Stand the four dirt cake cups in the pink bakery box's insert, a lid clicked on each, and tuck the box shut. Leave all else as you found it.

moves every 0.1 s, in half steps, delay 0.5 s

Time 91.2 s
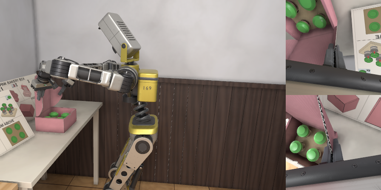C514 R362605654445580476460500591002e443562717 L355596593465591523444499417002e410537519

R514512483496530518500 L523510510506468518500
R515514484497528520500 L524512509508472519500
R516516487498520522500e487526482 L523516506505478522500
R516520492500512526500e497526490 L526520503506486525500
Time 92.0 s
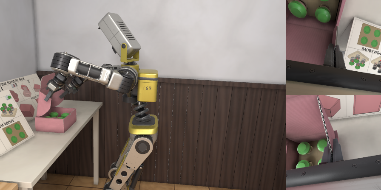C514 R368608646425566506509500600002e435571710 L363599598440580506490500400002e409533528

R510518500502500520500 L515520497501500518500e494512521
R509516502503500515500 L513516500500500516500e493514518
R506510499501500508500 L508510499501500508500
R503504500
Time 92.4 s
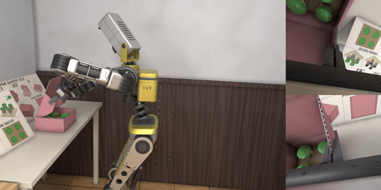C514 R371612645413548510513502599002e437578709 L368604598424565505495502400002e407537531

hold
hold
L500500500498500499520
hold
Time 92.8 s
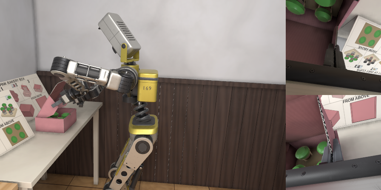C514 R373616645407534511512502599002e439582708 L371608597415553506494502400002e406540534

hold
hold
L516488500
L542470495
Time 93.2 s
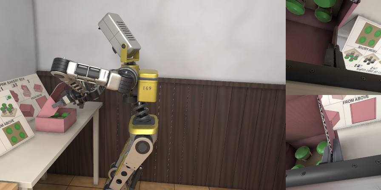C514 R373616645407534511512502599002e439582708 L371608597415553506494502400007e406540534

L546456480496506499500
L527450460488516496500
L505448448482524493500e542438416
L494448449479528494500e553438411
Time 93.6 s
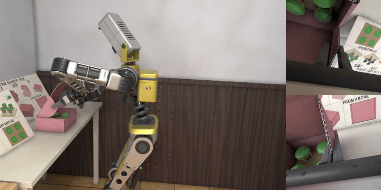C514 R373616645407534511512502599002e439582708 L373607597416553506494502400022e406539534

L489450463479528494505e557448422
L487456477479528494500e552458441
L483460489479528494505
L480458497479528494500
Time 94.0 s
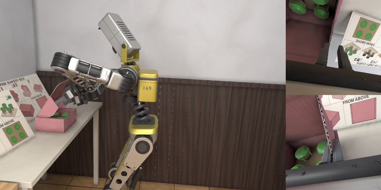C514 R373616645407534511512502599002e439582708 L379597590418556511483494402022e411530523

L479458501478528493505
L479458504478528493500
L479458504479528494505e527468498
L479458504479528494500e523470503
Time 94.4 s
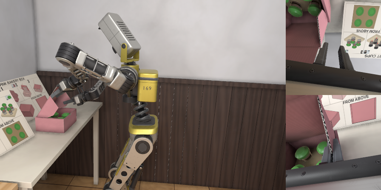C514 R373616645407534511512502599002e439582708 L376587584424562519462481409032e423520510

L481462508479530494506e515478507
L481468511479530494500
L482470513479528494505
L482474516479528494500
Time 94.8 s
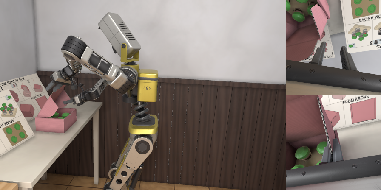C514 R373616645407534511512502599002e439582708 L372577585432569524443470423042e429513508

L483482522479530494506
L482488529479530494500
L483492535479528494506
L485498539479528494500
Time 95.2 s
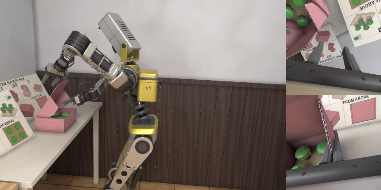C514 R373616645407534511512502599002e439582708 L368570587441576526427463442053e431510510

L488504541479528494505
L492506542479528494500
L498512557479528494500
L505520581481528495500
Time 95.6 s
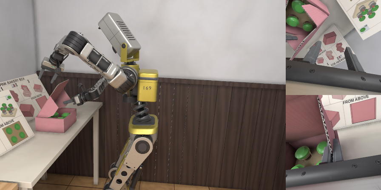C514 R373616645407534511512502599002e439582708 L364567593451583526415460466065e426511516

L510524587482524496500e481510592
L511522573485518496500e488510580
L508516547491512498500e493508551
L504506521
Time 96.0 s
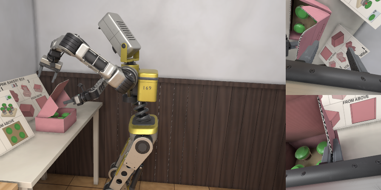C514 R373616645407534511512502599002e439582708 L362568603460589522408462491070e419513529

hold
hold
hold
L521512496
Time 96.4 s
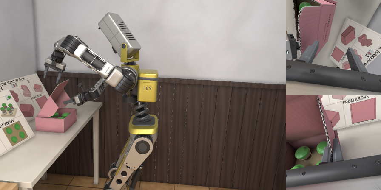C514 R373616645407534511512502599002e439582708 L364573618466593517407464508070e416515545

L541524494
L542534495
L534540496
L527552498
L520562498
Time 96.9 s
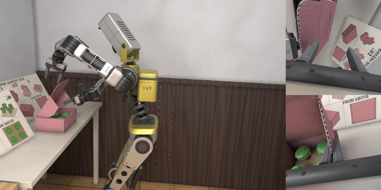C514 R373616645407534511512502599002e439582708 L364573619466592517407464509070e416515545

L510564500498500499497
L503562500498500499491
L497554500
L494548501500500500492
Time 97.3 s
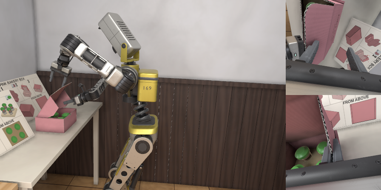C514 R373616645406533511512502599002e439582708 L373580618465592518407463508070e416514542

L484548500
R500496497498500493520 L473548502500500500500
hold
L488518503
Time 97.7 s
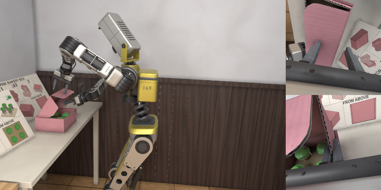C514 R373616645406533511512502599002e439583708 L374591618466592517407464509060e414517544

hold
hold
hold
R504500501
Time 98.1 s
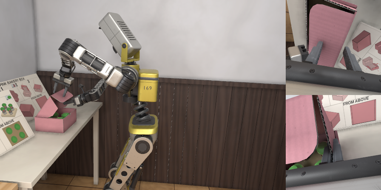C514 R373616645406532511512501599017e439582708 L372598618467593517407466509052e412521545

R530490498
R557480492
R573472494500502500500e506502505
R574472503500506500500e505502504 Le503494505
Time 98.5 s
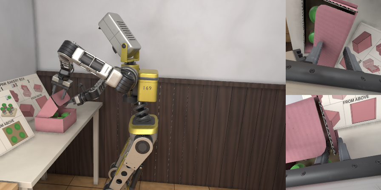C514 R373616645407534511512502599022e439582708 L372598618466593517407465509052e412521545

R554478532500516500500e511500509
R530488562500528500500 L500504500
R514492570500530500500 L506514499
R510494559500524500500 L511526499
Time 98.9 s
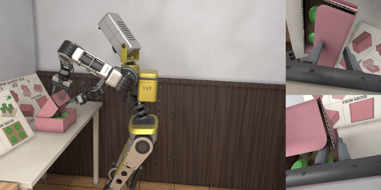C514 R381613644407535510512502599022e440582709 L372598618466593517407464509052e412521545

R507496533500514500500 L517536498
R503500512 L517542498
L515544497
L512544497
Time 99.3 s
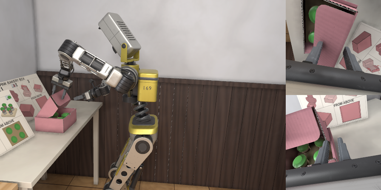C514 R391608653409535523526502597022e444582712 L372599618466592517407464509052e412520546

L511542499
L511540499
L511536499
L508530499
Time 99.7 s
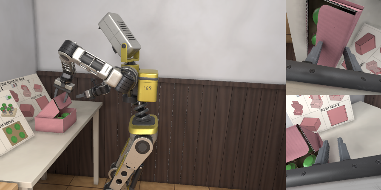C514 R393608659412535531534502594022e445582714 L376605618466592518407464509053e412522547

L506520499
hold
hold
hold
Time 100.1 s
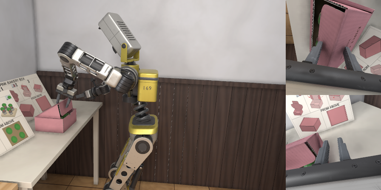C514 R393608659412535531534502594022e445582714 L378613617466592517407464509053e411524549

hold
L498504499498500499537
hold
hold
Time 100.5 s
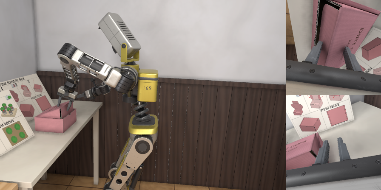C514 R393608659412535531534502594022e445582714 L380616617465592517407464509053e410525549

hold
L508502499
L522512497500502500500
L527518496500504500500
L518520497e501500506
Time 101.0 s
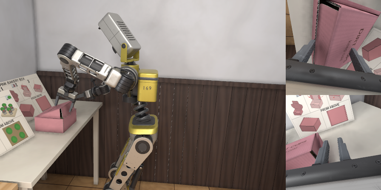C514 R392608659412535531534502594022e445582714 L379617617466593517407464509090e410525550

L512526497e498506512
L511534499e496514512
L511536499501500498500e493520509
L510534497e490524503
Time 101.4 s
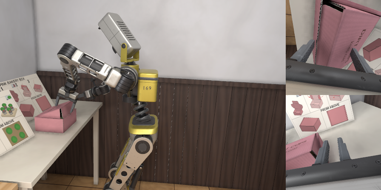C514 R392608659412535531534502594022e445582714 L382618617466593517407464510090e410525550

L508528499e488528498
L503524500e488530493
L500518500e491524495
L500512500
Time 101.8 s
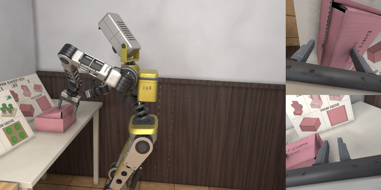C514 R393608659412535531534502594022e445582714 L385624617466592518407464510091e410527552

L500508500
hold
hold
L505472497
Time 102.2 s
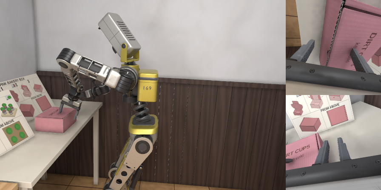C514 R393608659411535531534502594022e445582714 L386630616466592518407464510090e407533551

L511438493
L508416483
L507414472
L503414464e528444446
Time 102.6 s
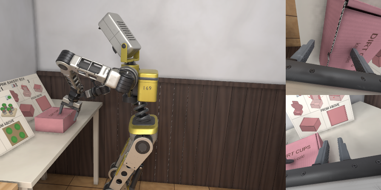C514 R393608659411535531534502594022e445582714 L386630616465592518408463510090e407533551

L504418460
L503432464
L501450473
L498474486
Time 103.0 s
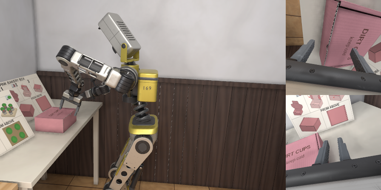C514 R393608659411535531534502594022e445582714 L388617614466592518407464510090e411523543

L498492496
hold
L500500500
R499500504500500500522
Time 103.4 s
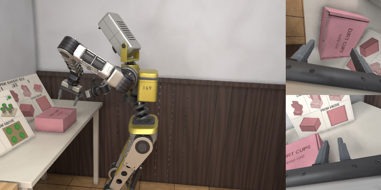C514 R393608659411535531534502594022e445582714 L389601606466592518407464510090e417515532

R492496529 L500500500
R484492559500500500540
R477492577
R478492579500500500514
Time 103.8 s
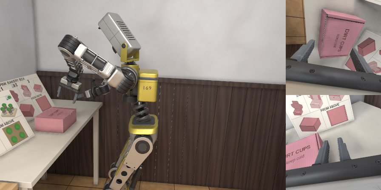C514 R393608659412535531534502594022e445582714 L389598605466592518407464510090e417514531

R481492569
R487492551
R493496528
hold
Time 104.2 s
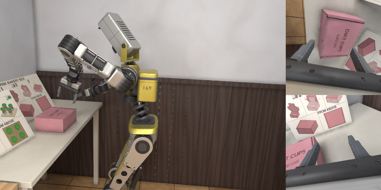C514 R389607670412535531534502594071e455575721 L389598605466592518407464510090e417514531

R500500500
hold
hold
hold
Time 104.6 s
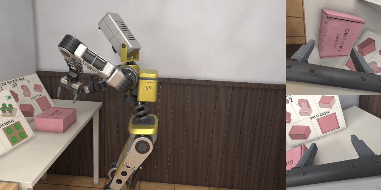C514 R386605681412535531534502594085e466568727 L389598605466592518407464510090e417514531

hold
hold
hold
hold
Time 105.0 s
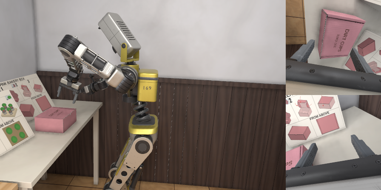C514 R386605681412535531534502594085e466568727 L389598605466592518407464510090e417514531

hold
hold
hold
hold
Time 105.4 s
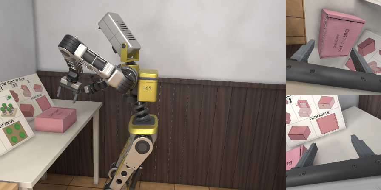C514 R386605681412535531534502594085e466568727 L389598605466592518407464510090e417514532

done
